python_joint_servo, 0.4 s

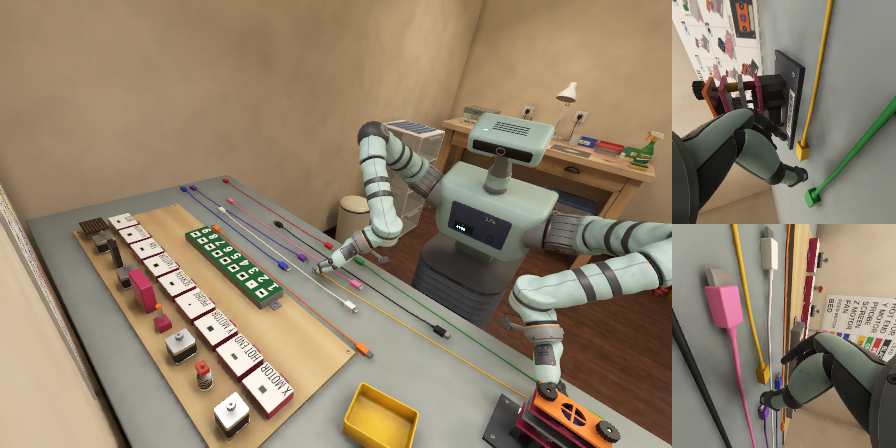R joints 144 52 -132 107 -145 86 -134, 637 -242 32, 9 -70 -71, 99 9 3, 30, tips 13 10 105, 13 69 106, 5 36 63. L joints 141 69 -131 118 -156 99 -139, 587 336 30, -4 71 -71, -100 -8 -3, 30, tips 12 -10 105, 13 -69 106, 5 -37 63. Torso joints 87. Base. Camera 1148 174 565, -68 -52 -51, -66 74 12
right.servo_j([2.506, 0.900, -2.307, 1.875, -2.529, 1.505, -2.346])
right.gripper.move(0.030)
right.move_thumb(0.013, 0.010, 0.105)
right.move_index(0.013, 0.069, 0.106)
right.move_middle(0.005, 0.036, 0.063)
left.servo_j([2.469, 1.205, -2.292, 2.053, -2.716, 1.721, -2.431])
left.gripper.move(0.030)
left.move_thumb(0.012, -0.010, 0.105)
left.move_index(0.013, -0.069, 0.106)
left.move_middle(0.005, -0.037, 0.063)
torso.move(0.087)
base.move(0.000, 0.000, 0.000)

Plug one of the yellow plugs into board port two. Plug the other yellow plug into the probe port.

right.servo_j([2.468, 0.879, -2.311, 1.869, -2.557, 1.501, -2.305])
right.gripper.move(0.005)
right.move_thumb(0.013, 0.028, 0.105)
right.move_index(0.013, 0.051, 0.106)
left.servo_j([2.426, 1.204, -2.301, 2.051, -2.763, 1.695, -2.384])
left.gripper.move(0.004)
left.move_thumb(0.012, -0.028, 0.105)
left.move_index(0.013, -0.053, 0.106)
